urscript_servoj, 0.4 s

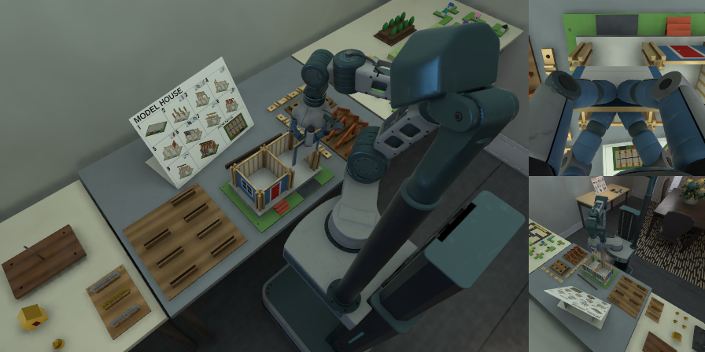R joints 56 -81 -29 131 1 78 -22, 327 -60 1044, 0 0 -100, 70 71 0, 9, tips 0 -14 156, 14 0 157, 0 14 157, -14 0 157. Torso joints 572. Base. Camera -103 470 1819, 44 -36 -82, -64 -77 0
servoj([0.9803, -1.4109, -0.5072, 2.2892, 0.0168, 1.3612, -0.3762])
rq_move(241)
set_thumb([0.000, -0.014, 0.156])
set_index([0.014, 0.000, 0.157])
set_middle([0.000, 0.014, 0.157])
set_ring([-0.014, 0.000, 0.157])
set_torso([0.572])
set_base([0.000, 0.000, 0.0000])

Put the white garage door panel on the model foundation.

servoj([0.9850, -1.4043, -0.4957, 2.3739, -0.0015, 1.2575, -0.3773])
rq_move(255)
set_thumb([0.000, -0.004, 0.151])
set_index([-0.002, 0.000, 0.148])
set_middle([0.000, -0.003, 0.148])
set_ring([0.004, 0.000, 0.147])
set_base([0.000, 0.000, -0.0002])
